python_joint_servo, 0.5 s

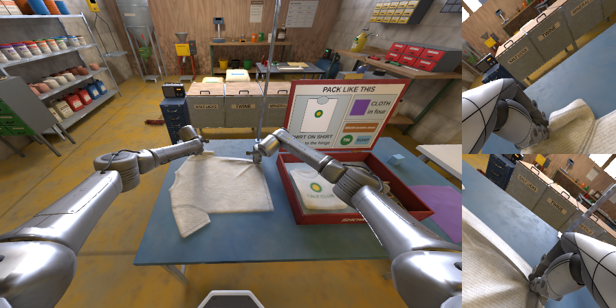R joints 54 33 -48 66 -143 57 -140, 775 -145 18, 3 1 -100, 100 3 3, 0, tips 17 43 135, 25 54 136, 4 51 135, -11 51 131. L joints 64 29 -77 54 46 -43 58, 860 188 17, 2 -1 -100, -100 -2 -2, 0, tips 17 -40 135, 26 -53 136, 9 -54 135, -11 -52 132. Torso joints 703. Base. Head 0 42. Camera 139 0 648, 74 0 -67, 0 -100 0
right.servo_j([0.939, 0.580, -0.841, 1.150, -2.503, 0.990, -2.441])
right.gripper.move(0.000)
right.move_thumb(0.017, 0.043, 0.135)
right.move_index(0.025, 0.054, 0.136)
right.move_middle(0.004, 0.051, 0.135)
right.move_ring(-0.011, 0.051, 0.131)
left.servo_j([1.126, 0.510, -1.349, 0.937, 0.795, -0.755, 1.018])
left.gripper.move(0.000)
left.move_thumb(0.017, -0.040, 0.135)
left.move_index(0.026, -0.053, 0.136)
left.move_middle(0.009, -0.054, 0.135)
left.move_ring(-0.011, -0.052, 0.132)
torso.move(0.703)
base.move(0.000, 0.000, 0.000)
head.move(-0.002, 0.733)

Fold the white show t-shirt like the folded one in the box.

right.servo_j([0.920, 0.592, -0.821, 1.204, -2.548, 1.002, -2.418])
right.move_thumb(0.023, 0.084, 0.113)
right.move_index(0.019, 0.030, 0.124)
right.move_middle(0.006, 0.040, 0.129)
right.move_ring(-0.011, 0.052, 0.132)
left.servo_j([1.130, 0.565, -1.359, 1.045, 0.727, -0.785, 1.101])
left.move_thumb(0.023, -0.082, 0.114)
left.move_index(0.019, -0.031, 0.124)
left.move_middle(0.006, -0.042, 0.129)
